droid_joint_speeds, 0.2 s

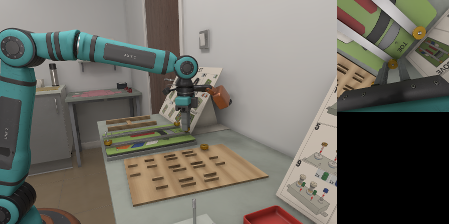R joints 33 10 93 0 76 25, 650 -374 54, 0 1 -100, 84 54 0, 26. Camera 112 -980 310, 58 78 -24, 79 -61 -4

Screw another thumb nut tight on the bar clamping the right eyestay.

[0.01, -0.01, 0.01, 0.02, -0.02, 2.05, 0.81]
